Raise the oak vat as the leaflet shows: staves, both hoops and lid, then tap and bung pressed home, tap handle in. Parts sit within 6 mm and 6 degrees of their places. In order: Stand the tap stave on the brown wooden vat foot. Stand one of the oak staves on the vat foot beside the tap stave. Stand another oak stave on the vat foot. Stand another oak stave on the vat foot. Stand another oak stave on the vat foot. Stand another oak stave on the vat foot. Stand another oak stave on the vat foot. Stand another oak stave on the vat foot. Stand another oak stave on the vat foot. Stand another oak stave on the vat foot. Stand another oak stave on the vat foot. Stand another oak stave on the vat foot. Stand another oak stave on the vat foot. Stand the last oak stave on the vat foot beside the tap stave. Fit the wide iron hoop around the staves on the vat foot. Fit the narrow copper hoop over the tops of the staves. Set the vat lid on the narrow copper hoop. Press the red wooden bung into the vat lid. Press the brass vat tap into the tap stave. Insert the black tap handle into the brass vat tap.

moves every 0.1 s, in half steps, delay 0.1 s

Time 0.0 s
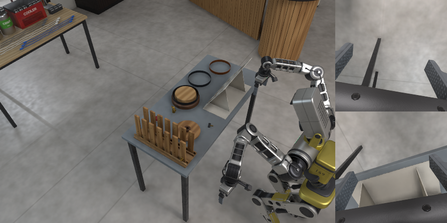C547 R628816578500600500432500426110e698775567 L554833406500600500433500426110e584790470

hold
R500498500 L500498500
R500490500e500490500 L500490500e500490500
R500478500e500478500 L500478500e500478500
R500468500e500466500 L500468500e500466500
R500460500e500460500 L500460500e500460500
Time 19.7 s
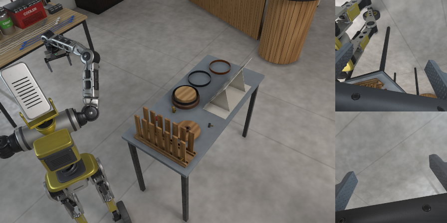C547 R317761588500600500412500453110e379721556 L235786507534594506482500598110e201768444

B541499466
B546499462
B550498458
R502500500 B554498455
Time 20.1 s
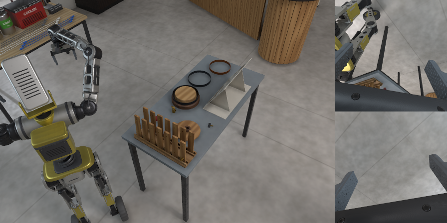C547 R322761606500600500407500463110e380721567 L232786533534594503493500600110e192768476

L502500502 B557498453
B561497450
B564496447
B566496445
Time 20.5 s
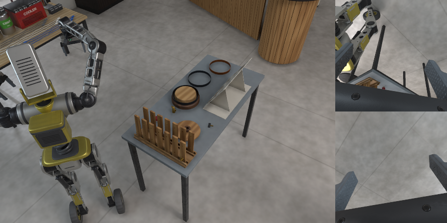C547 R333761629500600500403500477110e385721583 L233786570534594498508500600110e185768521

R502502502 B569497443
B571497441
B572496440
L502500502 B573495439
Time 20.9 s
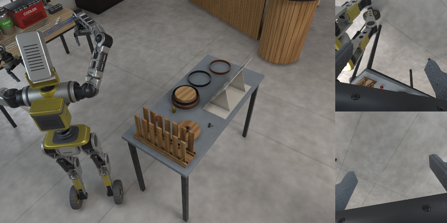C547 R349761654500600500400500494110e393721599 L241786613533594492525500597110e185768574

B575495438
B575496437
B575496438
B574496438
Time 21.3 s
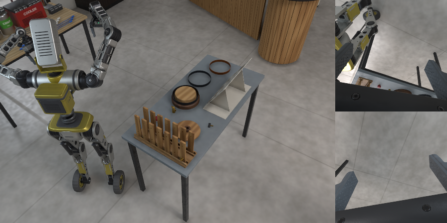C547 R370761674500600500401500510110e402721611 L256786652531594486540500591110e192768616

B574496439
B573496440
B571496441
B569496442
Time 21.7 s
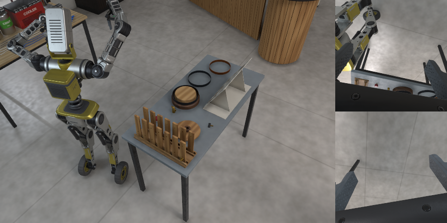C547 R399761695500600500405500531110e419721628 L283786697528594480558500581110e216768680

B567497444
B565497447
B561497449
B558497451
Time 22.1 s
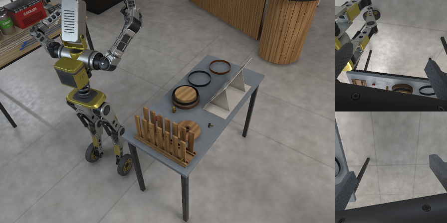C547 R422761706500600500410500544110e430721636 L308786725525594476570500572110e235768713

B555498454
B551498458
L498500500 B546498462
B542499465
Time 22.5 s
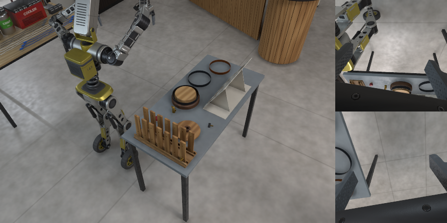C547 R445761713500600500417500556110e444721642 L335786747521594473579500561110e261768745

B538499469
B533499473
B527500477
B522500481
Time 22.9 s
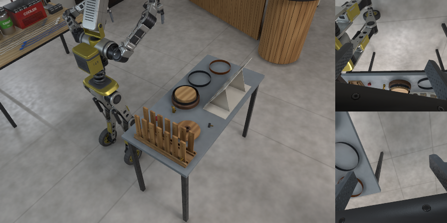C547 R463761716500600500424500565110e455721646 L357786762518594471585500553110e285768769

R496498499 L496498497500500500500 B517500486
L498500500 B512500490
B507500494
hold
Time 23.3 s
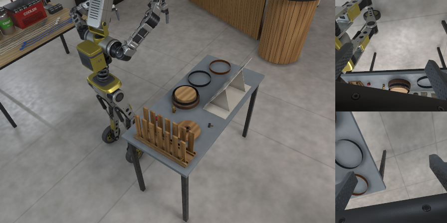C547 R469761717500600500426500567110e458721647 L365786766517594470587500550110e292768775

hold
hold
hold
hold
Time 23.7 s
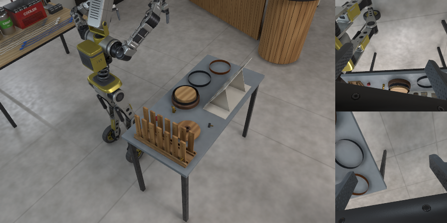C547 R469761717500600500426500568110e458721647 L365786767517594470587500549110e292768775

B501500499
B502500494
B505500487
B509500480
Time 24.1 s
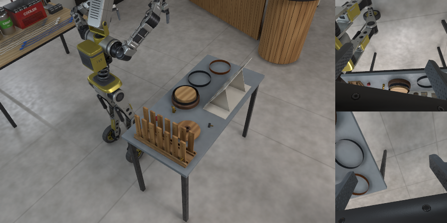C547 R470761716500600500427500569110e458721646 L367786767517594470588500548110e295768777

B513500473
B515499466
R502500498 L502500500 B518499460
B521499453
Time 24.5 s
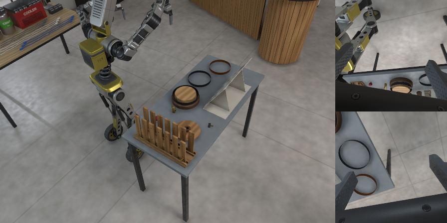C547 R477761711500600500432500574110e460721642 L378786769514594469591500542110e306768784

B523499447
B525499442
L502500498 B528499437
B530498432
